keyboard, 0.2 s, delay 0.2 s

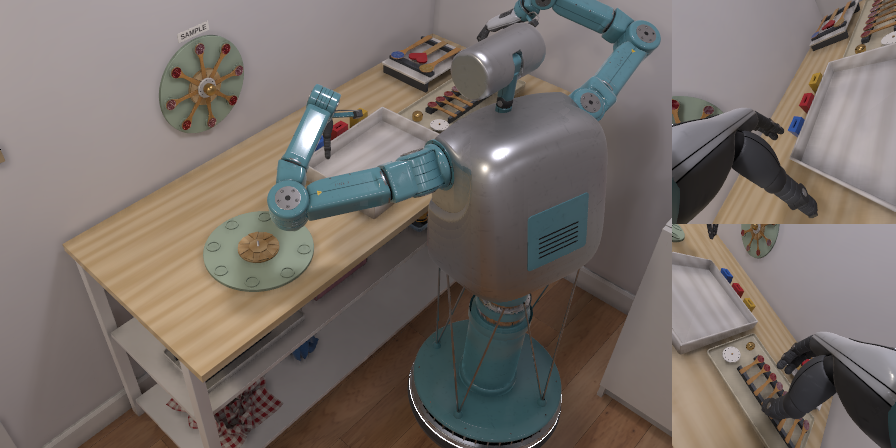R 441 1066 1847, 1 100 0, -89 1 46, 49, tips 15 14 124, 24 77 126, 6 80 125. L -58 1148 1543, 0 100 0, 24 0 -97, 96, tips 15 12 123, 21 -106 124, 4 -106 125. Base. Camera 2120, -1 68 73, 100 2 0

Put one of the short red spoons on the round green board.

R> a32 f44 w11 q18 x15 thumb 0 -1 0 middle 0 -2 0
